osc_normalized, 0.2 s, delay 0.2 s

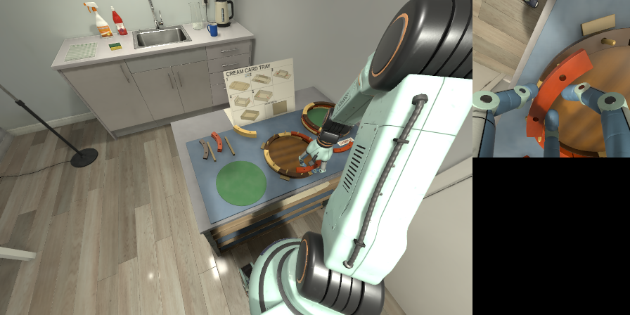R 306 -276 78, -1 1 -100, 100 -1 -1, 31, tips 0 -26 146, 19 12 146, -20 12 146. Base. Head -22 53. Camera 38 182 696, 56 -23 -80, -37 -93 0

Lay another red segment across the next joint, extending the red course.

[-0.003, 0.000, -0.033, 0.000, 0.000, 0.000, 0.60, 0.000, 0.000, 0.000, 0.000, 0.000, 0.000, 0.000, 0.000, 0.000, 0.000, 0.000, 0.000, 0.000, 0.000]
